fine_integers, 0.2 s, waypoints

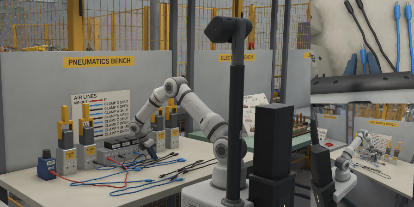R 657 -92 16, -10 -49 -87, -98 17 1, 24. Base. Camera -955 1321 633, 74 -65 -15, -66 -75 0
65723,-9188,1552,17398,-20669,4496,2424,0,0,0

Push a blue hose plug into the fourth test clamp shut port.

65730,-9185,1324,17400,-20681,4521,2443,-14,0,0
